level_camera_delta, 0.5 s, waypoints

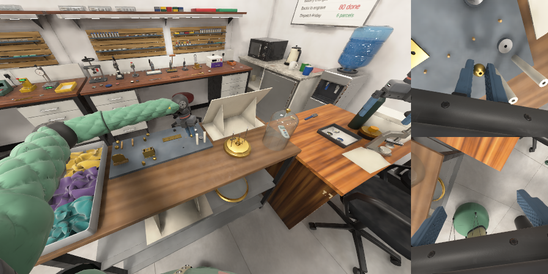R 657 280 428, 0 100 1, 89 0 -47, 110. L -87 542 639, 23 97 -8, 91 -24 -34, 19. Base. Head 4 41. Camera 602, 0 66 75, 100 0 0

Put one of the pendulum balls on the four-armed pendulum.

R500500500 L512414491500500500492 B500500500
